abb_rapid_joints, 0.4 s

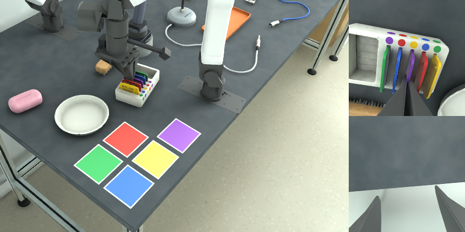R joints 1 28 71 84 91 4, 399 -294 118, -5 -1 -100, 5 100 -2, 75. L joints 62 1 118 59 89 -22, 184 99 56, 1 -4 -100, 99 10 0, 2. Camera 824 536 774, -60 -28 -75, -48 87 6
T_ROB_R: MoveAbsJ [0.8,27.7,71.2,83.8,90.7,3.6], vmax, fine, tool0;
T_ROB_R: g_MoveTo 75.0;
T_ROB_L: MoveAbsJ [61.9,0.8,118.3,58.7,89.2,-22.2], vmax, fine, tool0;
T_ROB_L: g_MoveTo 2.0;

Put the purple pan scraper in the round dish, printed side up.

T_ROB_L: MoveAbsJ [61.8,-1.0,111.8,65.9,89.1,-22.2], vmax, fine, tool0;
T_ROB_L: g_MoveTo 0.0;
